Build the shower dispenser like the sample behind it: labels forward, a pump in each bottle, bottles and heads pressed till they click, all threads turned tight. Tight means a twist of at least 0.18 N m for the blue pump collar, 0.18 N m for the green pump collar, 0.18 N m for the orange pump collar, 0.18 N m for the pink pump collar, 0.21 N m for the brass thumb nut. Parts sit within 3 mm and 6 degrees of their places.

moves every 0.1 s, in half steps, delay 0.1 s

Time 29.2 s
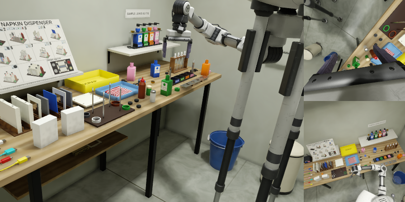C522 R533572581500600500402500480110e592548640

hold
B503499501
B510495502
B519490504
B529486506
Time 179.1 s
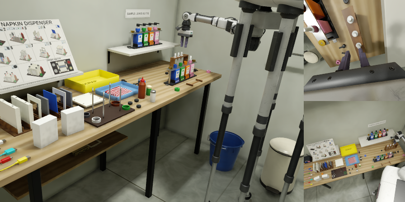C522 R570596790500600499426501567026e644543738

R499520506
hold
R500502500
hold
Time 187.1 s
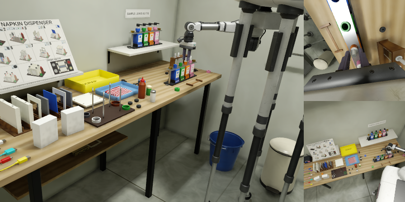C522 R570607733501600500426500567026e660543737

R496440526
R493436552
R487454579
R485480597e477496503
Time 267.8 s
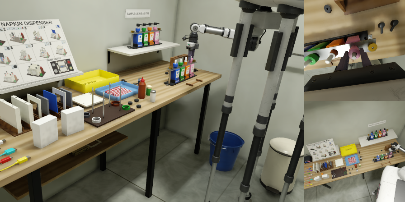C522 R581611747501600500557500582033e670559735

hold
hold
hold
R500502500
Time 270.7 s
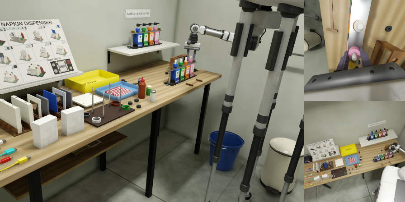C522 R581612747500600500412500547033e669567734

R500506500500602500500
R500506500500580500500
R500506500500546500500
hold
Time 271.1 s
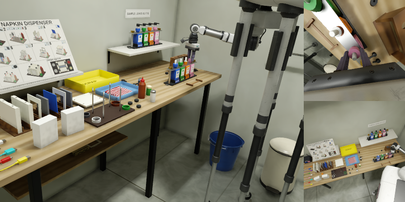C522 R581612747500600500459500591033e669569734

hold
hold
R500506500500500500510
hold
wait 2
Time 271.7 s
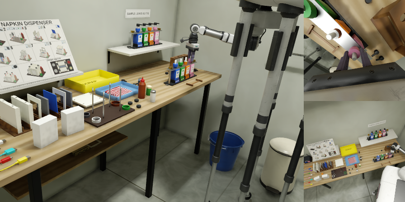C522 R581612747500600500462500592038e669569734

hold
hold
R500500500500486500500e500488502
R500500500500458500500
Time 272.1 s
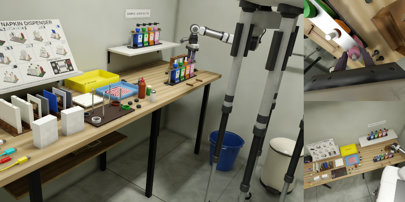C522 R581613747500600500461500592043e669569734

R500500500500426500500
R500500498500402500500e504490501
R500500500500388500500
R500500500500382500500e500484502
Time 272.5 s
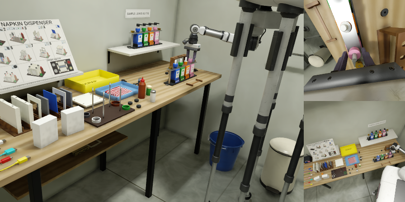C522 R581613747500600500412500547043e669566734

R500500500498382500500
R500500500500382500500e500484502
R500500500500382500500
R500500500500382500500
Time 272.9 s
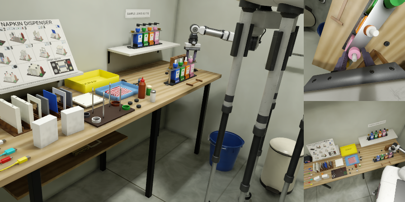C522 R581613747500600500403501474043e669564734

R500500500500382500500e504488501
R500500500500380500500
R502500500500380500500
R500500500500382500500e502492500
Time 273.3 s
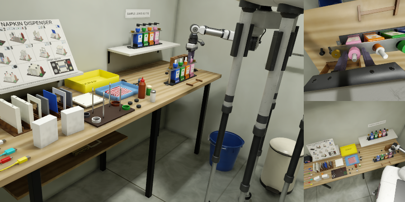C522 R581613747501600500457500410043e670562735

R500500500500382500500
R500500500500382500500e498486502
R500500500500382500500
R500500500500382500500
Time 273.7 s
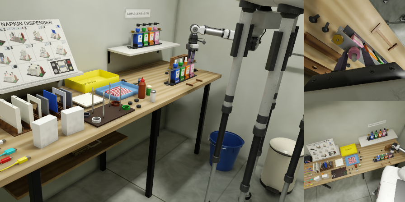C522 R581613747501600500540500408043e670560735

R500500500500392500500e500494500
R500500500500410500500
R500500500500438500500
R500500500500472500500
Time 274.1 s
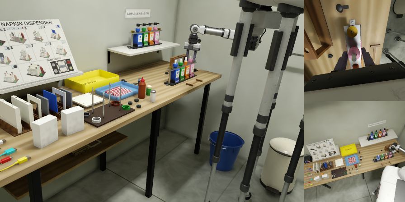C522 R581613747501600500592499461043e670559735

hold
R500500500500500500500
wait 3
R500500500500500500460
R500500500500500500460
R500500500500500500460
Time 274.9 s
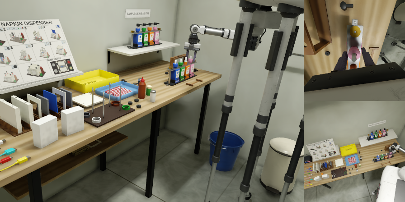C522 R581613747501600500593499464043e670559735

hold
R500500500500500500490
R500500500500500500490
R500500500500506500490
R500500500500530500500
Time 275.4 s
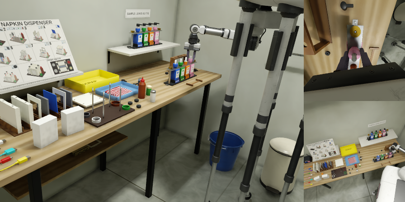C522 R581613747501600500593499464033e670559735

R502500500500558500500e500498500
R502500500500586500500
R502500500500606500500
R500500500500618500500e498506500
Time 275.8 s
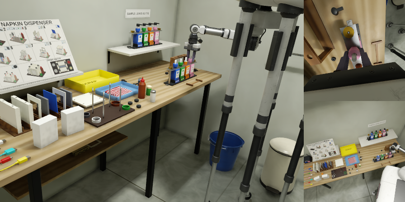C522 R581613747500600500566500425033e670561735

R500500500500620498500
R502500500500618500500e498504500
R502500500500618500500
R502500500500620498500e500504500
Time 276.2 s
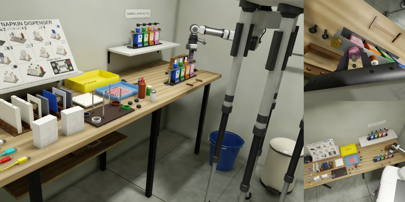C522 R581613747500600500486500401033e670562735

R502500500500620498500
R502500500500620500500
R502498500500618498500e498508500
R502498500500618498500
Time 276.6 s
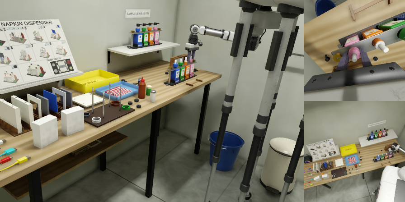C522 R581613747500600500422500438033e670564734

R502498500500620498500e498506500
R502498500500620498500
R502498500500618498500e498506500
R502498500500618498500
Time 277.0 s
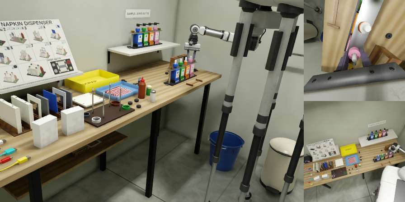C522 R581613747500600500402500519033e669566734

R502498500500616498500e496510499
R502498500500600498500
R502498500500578498500
R502498500500546498500e496498501
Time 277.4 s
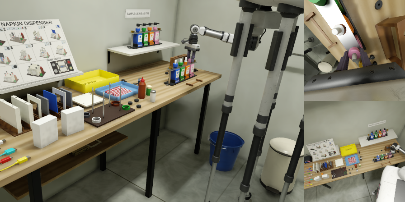C522 R581613747500600500452500587033e669569734

hold
hold
hold
R502498500500500500510
hold
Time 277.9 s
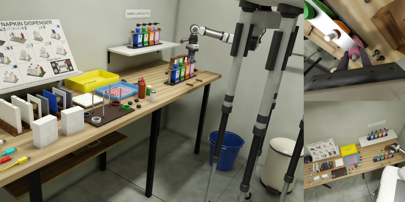C522 R581613747500600500464500593033e669569734

hold
hold
hold
hold
R498500500500484500500
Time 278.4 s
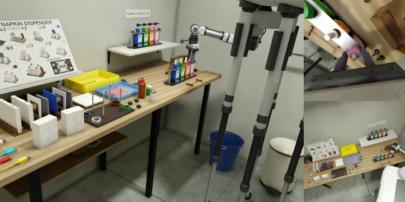C522 R581613747500600500464500593043e669568734

R498500500500456500500
R500500500500426500500
R500500500500400500500e502484502
R500500500500386500500
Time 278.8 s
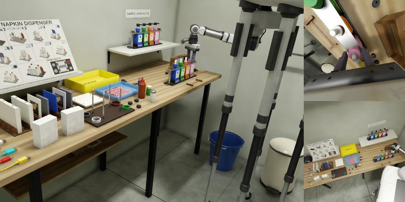C522 R581613747500600500432500573043e669567734

R500500500500382500500e500484502
R500500500500380500500
R500500500500380500500e498488502
R500500500500380500500
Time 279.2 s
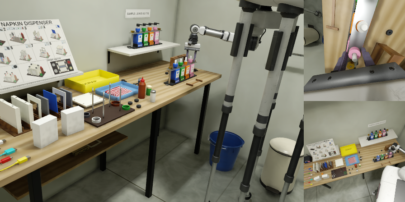C522 R581613747500600500400500507043e670565734

R500500500500382500500e498488502
R500500498500382500500
R500500500500380500500e498486502
R500500500500380500500
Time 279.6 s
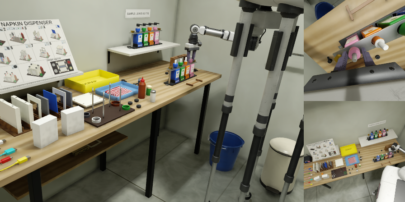C522 R581613747500600500430500428043e670563734

R500498500500382500500e498486502
R500500500500382500500
R500500500500380500500e502492500
R500500500500380500500
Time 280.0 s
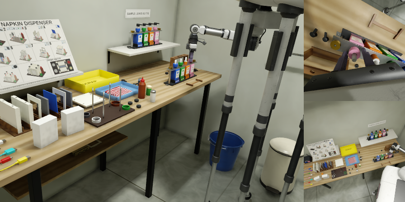C522 R581613747500600500520500402043e670561735

R500500500500380500500e502492500
R500500500500392500500
R500500500500410500500
R500500500500438500500e502490500
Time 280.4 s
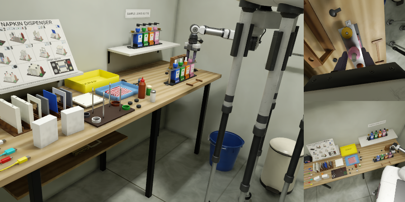C522 R581613747500600500580500441043e670560735

hold
R500500500500494500500
R500500500
R500500500500500500500
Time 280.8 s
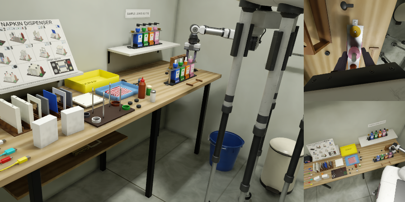C522 R581613747501600500594499465043e670558735

R500500500500500500460
R500500500500500500460
R500500500500500500460
R500500500500500500461
hold
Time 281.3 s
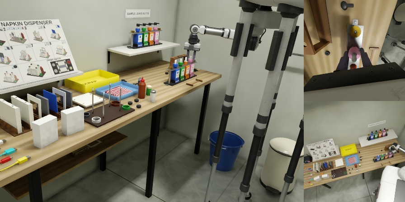C522 R581613747500600500594499465033e670558735

hold
R500500500500516500500
R500500500500544500500
R502500500500574500500
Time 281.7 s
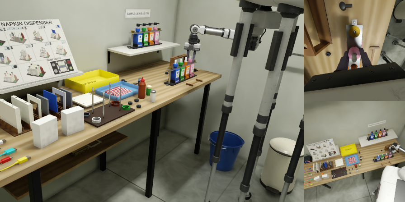C522 R581613747500600500591500457033e670559735

R502500500500598500500
R502500500500612498500e500504500
R502500500500618498500
R502500500500620498500e500502500
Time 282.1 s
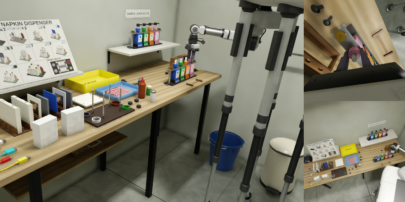C522 R581613747500600500540500408033e670561735

R502500500500620498500
R502500500500620498500e498508500
R502500500500618500500
R502500500500618500500e498504500
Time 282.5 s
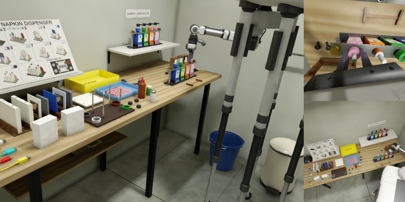C522 R581613747500600500447500415033e670563734

R502500500500620498500
R502500500500620500500
R502500500500618500500e496510499
R502500500500618498500
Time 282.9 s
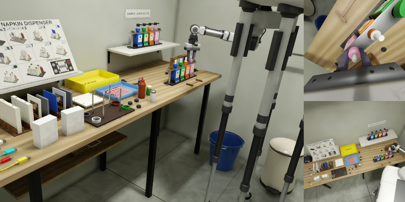C522 R581614747500600500401500485033e670565734

R502500500500620500500e496508499
R502500500500620500500
R502500500500620498500e496510499
R502500500500608500500
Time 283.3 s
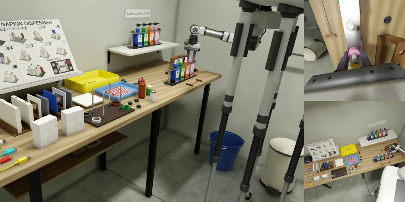C522 R581614747501600500424500565033e669567734

R500500500500592500500
R500500498500564500500e498506500
R500500500500534500500
hold
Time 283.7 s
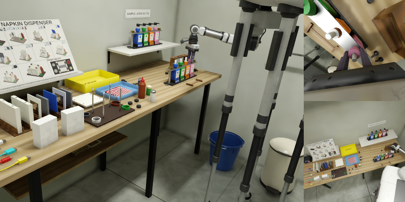C522 R581614747501600500462500592033e669569734

hold
R500500500500500500511
hold
hold
